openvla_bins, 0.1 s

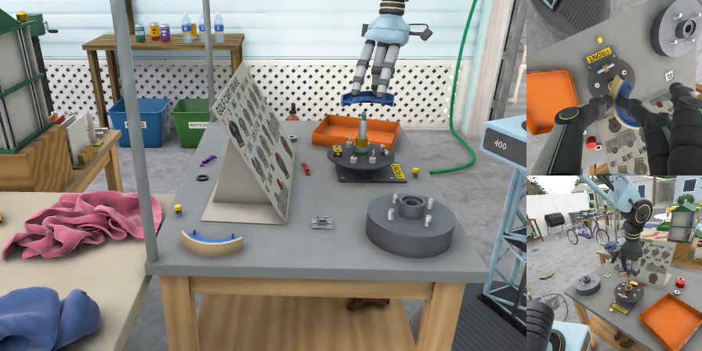R 293 -220 1183, -9 96 26, -48 19 -86, 1, tips 0 -13 176, 30 100 175, 0 12 178, -30 98 176. Base. Camera 555, -1 -90 -44

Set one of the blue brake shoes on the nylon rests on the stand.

128 137 142 128 127 128 0 128 128 128 128 128 128 128 128 128 128 128 128 128 128 128
